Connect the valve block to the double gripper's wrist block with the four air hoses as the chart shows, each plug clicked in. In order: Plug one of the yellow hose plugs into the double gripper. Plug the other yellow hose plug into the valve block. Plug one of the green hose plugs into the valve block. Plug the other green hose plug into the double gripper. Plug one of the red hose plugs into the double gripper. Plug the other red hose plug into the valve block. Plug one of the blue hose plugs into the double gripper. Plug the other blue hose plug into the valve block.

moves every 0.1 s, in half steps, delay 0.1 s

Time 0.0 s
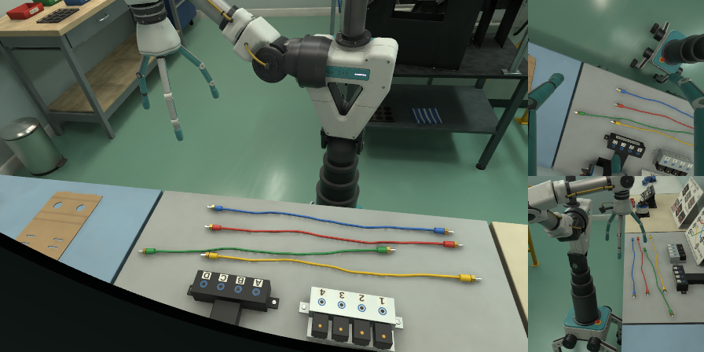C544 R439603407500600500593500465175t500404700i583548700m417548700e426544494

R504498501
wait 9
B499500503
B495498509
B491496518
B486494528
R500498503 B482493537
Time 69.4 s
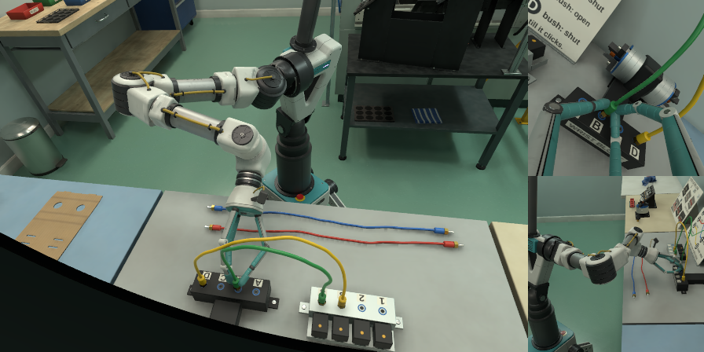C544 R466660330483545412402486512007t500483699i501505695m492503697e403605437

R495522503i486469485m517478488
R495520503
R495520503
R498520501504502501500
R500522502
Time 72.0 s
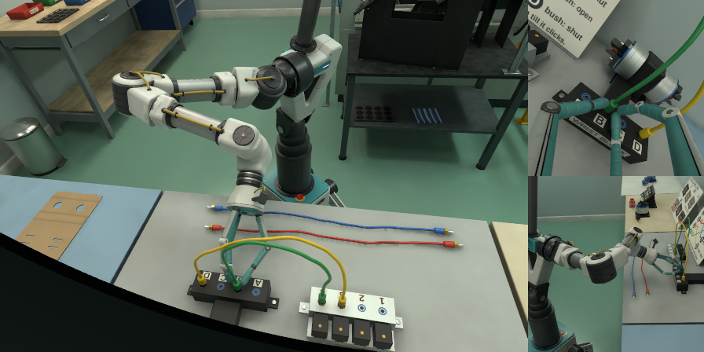C544 R466661333482546413402486512012t500482698i502508695m491505697e403604437

R491458578518482484500t500498501i511502503m494503502e475454624
R484456581531472483500t500500501i511502503m495503502e475446657
R477458568543462484500i508501503m496502502e484446661
R472458555549454487500i505501501e490468631
R467458539555446495500e482518572
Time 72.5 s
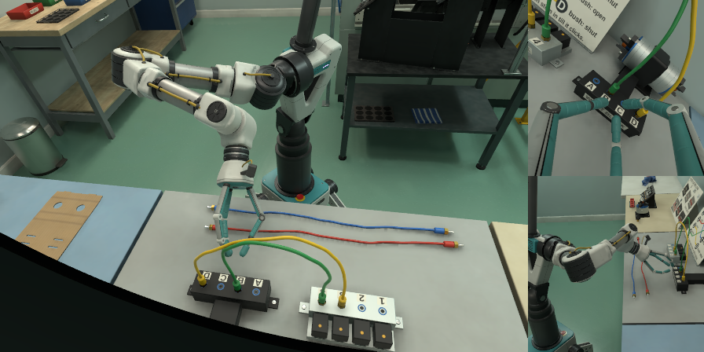C544 R465656347496560420400492499025t500480699i515510699m484510699e398595459

R467462531561436503500e482544508
R469472532566428515500e490544450
R475484533570422524500e509510414
R481490536568422534500e527482391
R483498537564422541500e540468380
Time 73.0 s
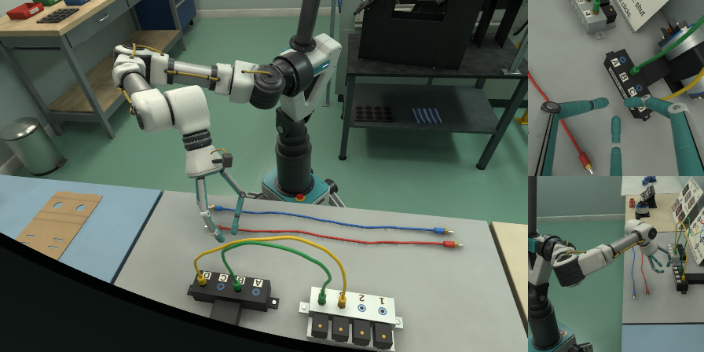C544 R460652356518587454409496458027t500480699i517511699m483510700e397598463

R484506539560424548500m499500500
R485514542554424555500
R484526546549426560500
R481536551540426564500e558462418
R480548555532432562500e552458441
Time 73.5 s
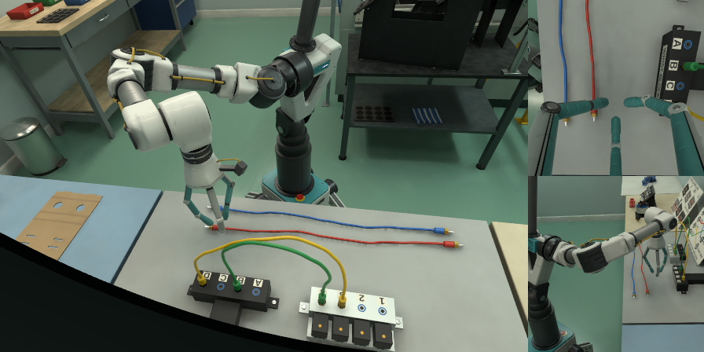C544 R455655366499600498444498417028t500480699i517511699m482510700e405592442

R478554556525442556500e549444467
R481554553516456543500e541446484
R483546543509470529500e528462495
R488534532506482516500
hold
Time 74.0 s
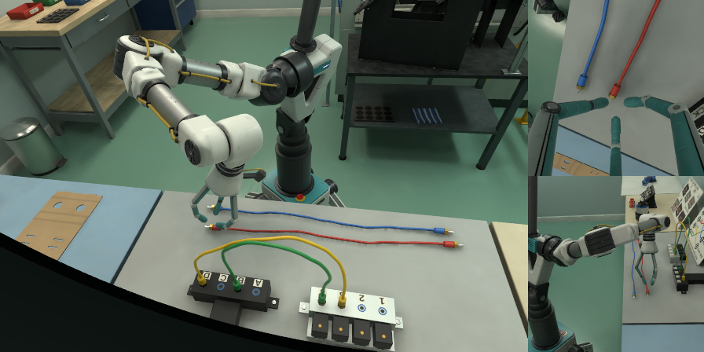C544 R449664376465593507477499403028t500480699i517511699m482510700e414581435

hold
hold
R499498504
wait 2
R502504500t500502500i499499500m503498499
R504512499498498500500t500506498i493495498m509495497
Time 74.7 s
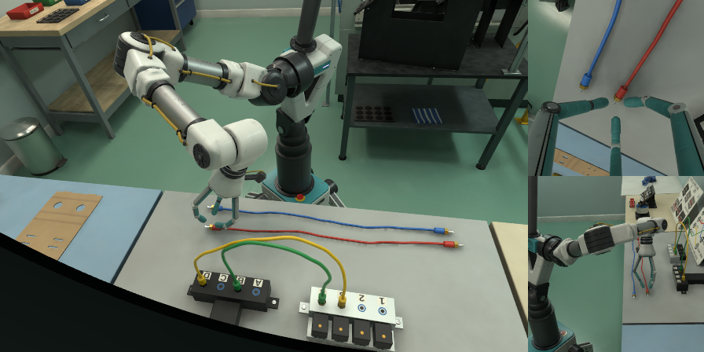C544 R448668379460591507482500402028t500480699i517511699m482510700e415581435

R505524495498496500500t500501500i499499500m503499499
R508532494498494500500t500498501m497502501
R507534496
R505532497500496500500i502501501
R502526500
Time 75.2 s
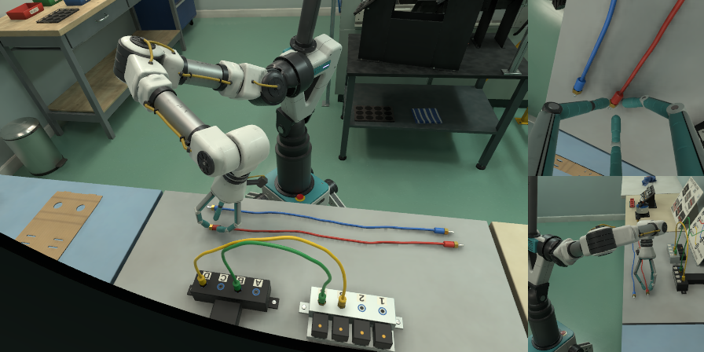C544 R449671377460591506484499401023t500481699i516509699m485509699e415583433

R501522502
R501516502
R500512502
R499510504
R497508503i506501503
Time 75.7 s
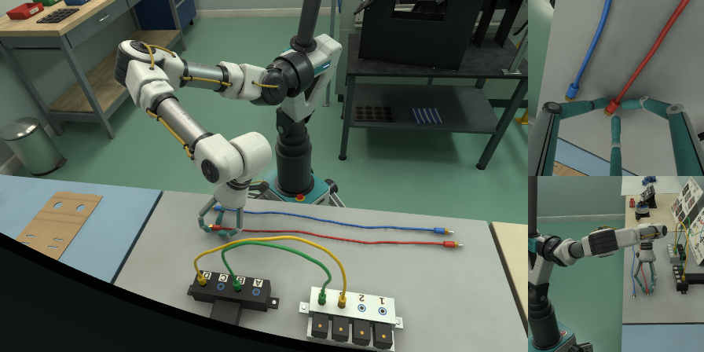C544 R449676377460591505486499401023t500481700i512509697m483510699e415584431

Rt500506500i502499503m504498500
Ri502498503
Rt500501500i506501503m504497500
Rm504497500
Rt500506498i500497500m505497498
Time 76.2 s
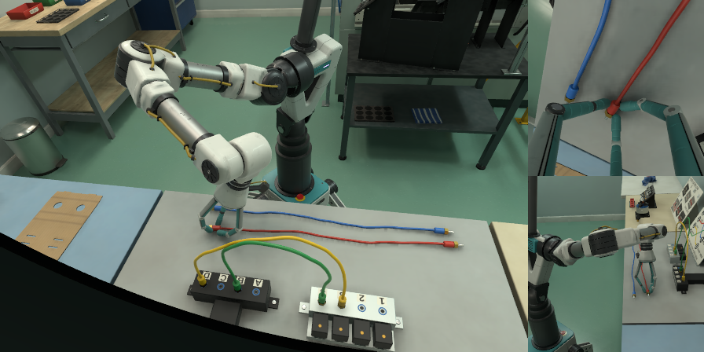C544 R449677377460592505486499401017t500483700i509508698m486508700e415584431

Rt500514496i492493498m511493495
Rt500520493i485488494m517489492
Rt500519493i485487493
Rt500518494i489487494m508489496
R500498502i489486494m507488496
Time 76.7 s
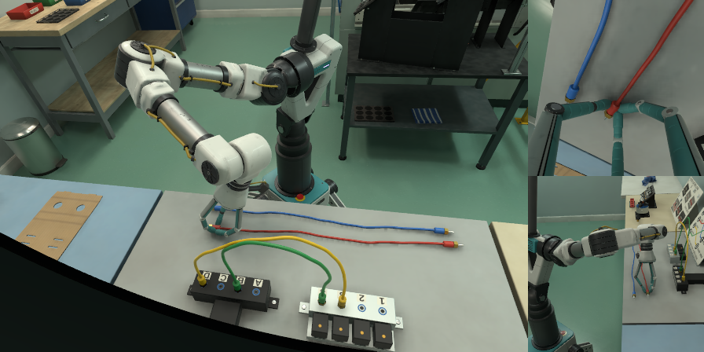C544 R449677377460591506486500401009t500485699i505508697m495507697e415585431

R500494502
R500486502
R500476502i491485494m507487496
R500464502t500513496i498489497m501491499
R501462504i498488497m500491499
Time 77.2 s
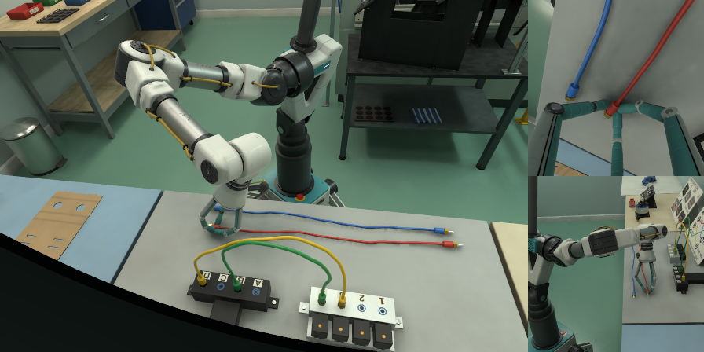C544 R449676377460591506486500401008t500485699i504507697m494506697e415584432

hold
R501484502t500515495
hold
R500496502m500492499
hold
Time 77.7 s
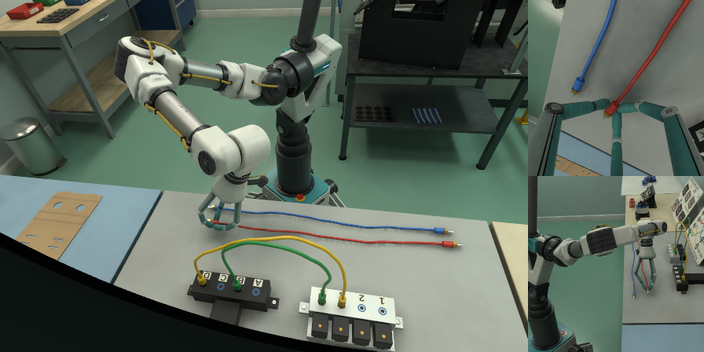C544 R449671377460591505486500401009t500484699i505507697m493506698e415582433

Ri498488497m499492499
R502492500499504498500t501523491i491482493m507486495
R507484496498508491500t501529489i484478489m513482492
R516470485494520482500t501529488m514482491
R527456476491532469500t501530488i485478489m513482492
R535444466484542455500i486478489
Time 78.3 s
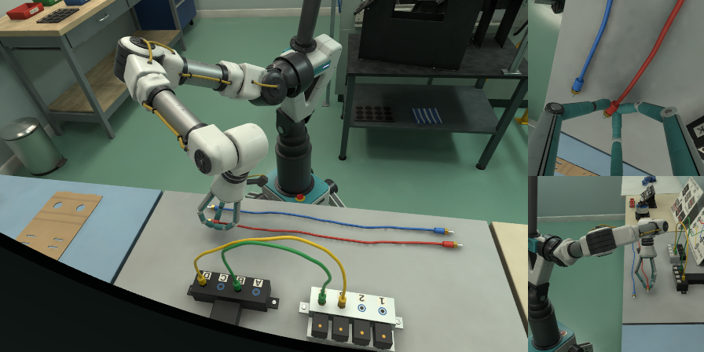C544 R450670376463593506482499402008t500484699i503506697m493505697e414583434

R539440460479550445500
R539440460474554440500t501529488m511482492
R538444462468556438500
R536452462463556441500i487477489m511482493
R534462463459556442500
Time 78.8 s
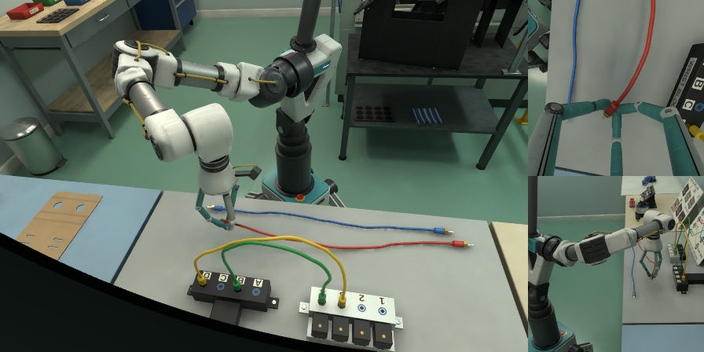C544 R458661369494600501454498411008t500484699i503506696m493505697e408587442

R533470465454556445500
R533476465451558450500i488477489m509482493
R533482465447560456500t501532486i484474486m513480491
R534488463444562461500t501530487i486475488m511481492
R533492465445560466500t501532486i483473485m515479490
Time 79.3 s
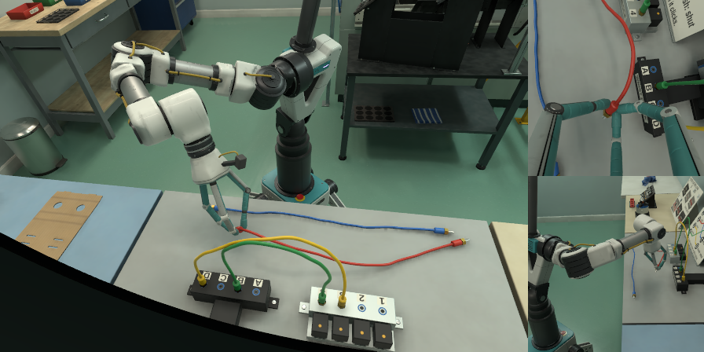C544 R467654359524592468423498436008t500484699i503506696m493505697e400593459

R531494467447554472500t501535485i479471483m518477488
R530496470452550478500t501537484i478471482m520476487e523446514
R530502470456548485500i479471482e514476470
R529504466457550489500t501536484i482471484m517477488e502520426
R526504455459552492500t501530488i489476490m510481493e498554384
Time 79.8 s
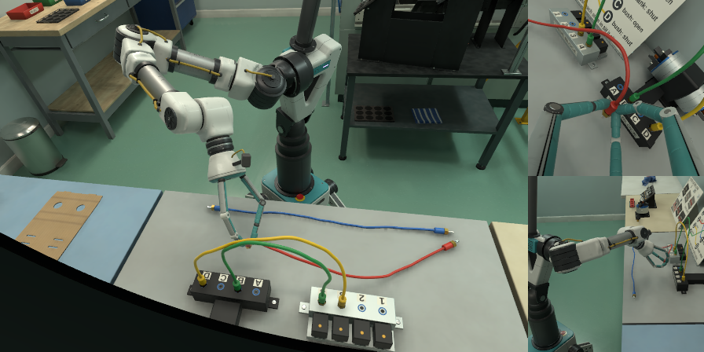C544 R473653348518567428404498474007t500484699i501505695m493504697e401586466

R521504439458554494500t501534486i485473487m514478491
R518506428460552494500t501537484i481471484m519477488
R514510427468540496500t501538483i481471483m519476487
R508514434476528498500i482471484
R500514451m518476488
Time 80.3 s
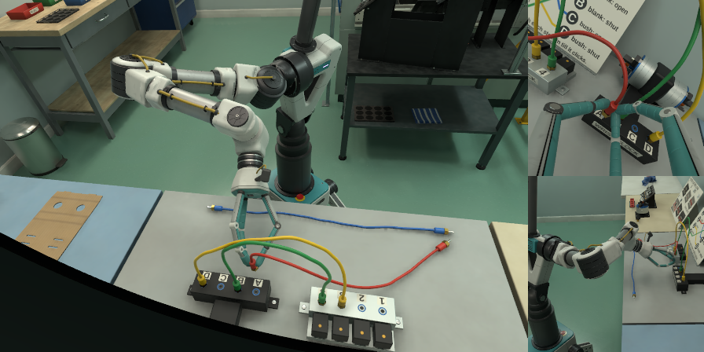C544 R476654336495547412400499506007t500483699i501504695m493503697e403598441

R498510468t500537484i484471485m517477489
Rt501529488i492477491m509482493
Rt501528489i493479492m508483494
R500498500
Rt501531488
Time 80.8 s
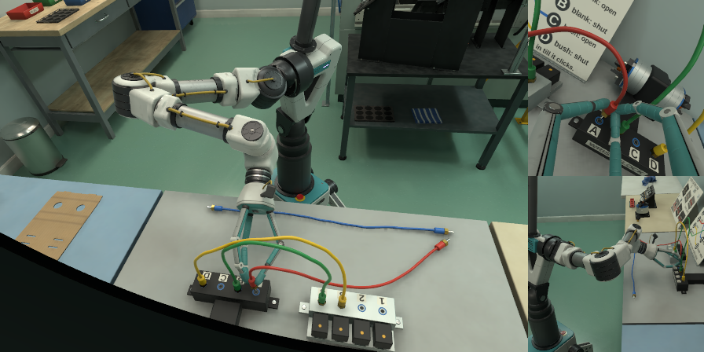C544 R475656329489542410401500513007t500483699i502504695m492503697e405603432

Rt500532487
hold
R501498502t500530488
R503500503501500504500
R506504501504500509500
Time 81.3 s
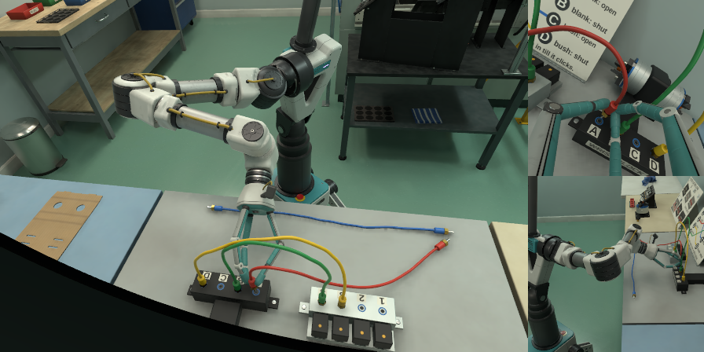C544 R475656328488542410401500513007t500483699i502504695m492503697e405604432

R508508502505500514500t500531487
R508510502504500516500
R505512503503500511500
R503510503
R501508502
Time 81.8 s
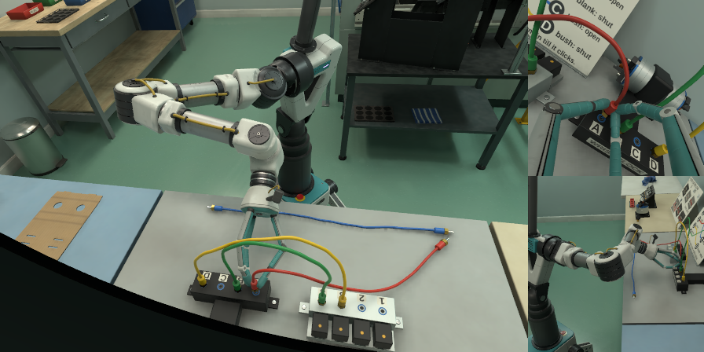C544 R476659328485543411401491512007t500483699i502505695m492503697e407606428

R501506502
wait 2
Rt500533486i490477490m512481492
Rt500536484i486474488m516479490
Rt500538483i483472485m519476487
hold
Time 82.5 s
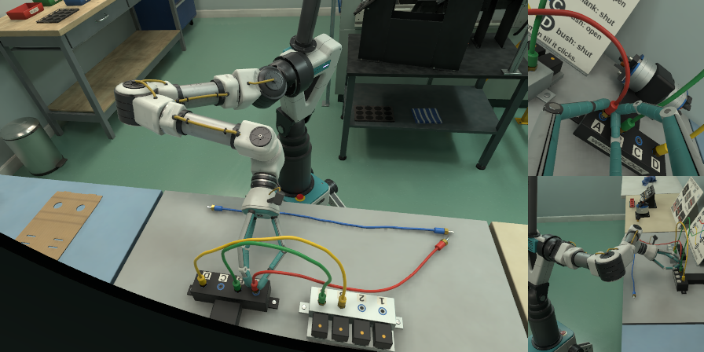C544 R476660328485543411401491512007t500483699i502505695m493504697e407606427

R501500502i483471485
R500504502502500500500
R500508502504500499500
R498514501506500500500
R498518501506502500500t500539482i484471485m517476488
R495522503
R497520503i485470486
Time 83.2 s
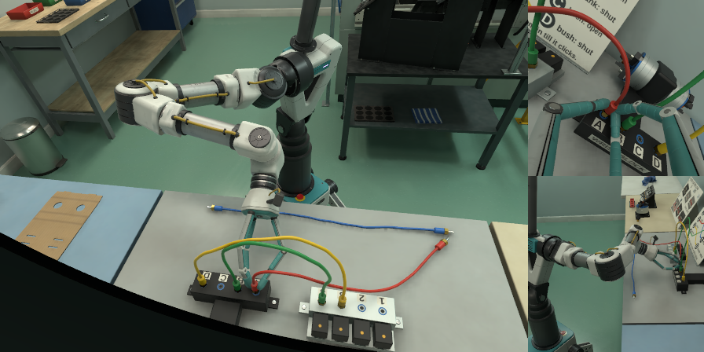C544 R476661328485545412401491512007t500483699i502504695m493503697e407606427

R497520503
R500522502
R500522502i485471486m515476489
R501522502t500537484i471481482m533482480
R501522502
